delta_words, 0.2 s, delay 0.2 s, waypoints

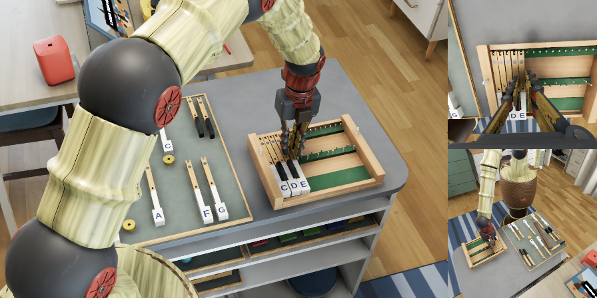R 169 973 872, 0 100 0, 96 0 27, 14. Base. Camera 1754, 0 75 66, 100 -1 0

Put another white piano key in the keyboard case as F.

R up 5 tipaway 0 open 3
